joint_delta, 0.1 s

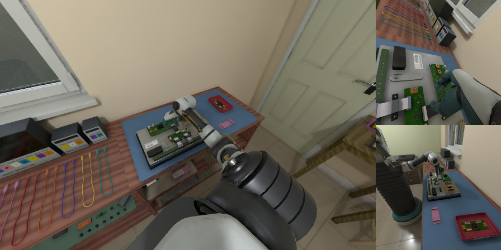R joints 21 35 88 56 -78 -35, 513 -386 114, 0 0 -100, 82 57 0, 32, tips 15 23 125, 23 70 125, 6 70 125, -10 40 66, -21 39 60. Torso joints 409. Base. Head -46 46. Camera 52 -63 713, 48 -50 -72, -72 -70 0

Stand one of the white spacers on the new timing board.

R529439485381518601496t501505499i500496499m500496499r500500499l500500499
